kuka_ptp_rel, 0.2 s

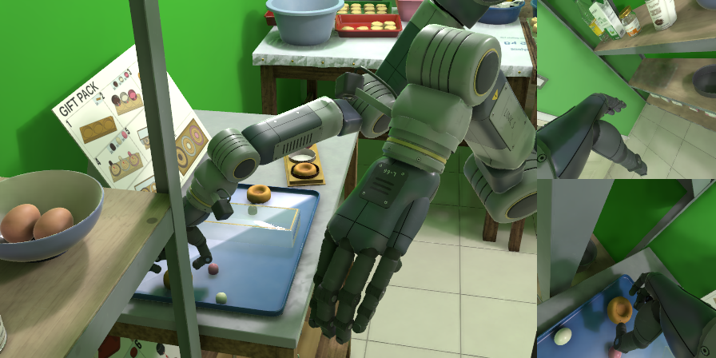R joints 21 40 -38 52 4 -54 33, 657 -258 30, 0 0 -100, 95 -31 0, 34, tips 15 13 110, 15 81 111, 6 43 74, -10 40 66, -22 39 60. L joints -25 55 31 89 -35 -97 -1, 593 208 303, 0 0 -100, -94 -34 0, 96, tips 15 12 123, 21 -106 124, 4 -106 125, -13 -107 122, -28 -104 102. Torso joints 699. Base. Camera 881 632 726, -36 -79 -50, -90 43 -4

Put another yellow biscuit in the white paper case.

R: PTP_REL {A1 0.19, A2 0.17, A3 -2.20, A4 -2.73, A5 0.49, A6 2.79, A7 1.59}
R: GRIP(30.8)
R: SET_thumb({thumb_x 1.1, thumb_y 4.0, thumb_z -4.0})
R: SET_index({index_x 1.0, index_y -4.2, index_z -4.6})
L: PTP_REL {A1 -0.03, A2 -0.12, A3 0.04, A4 0.04, A5 0.04, A6 0.07, A7 0.03}
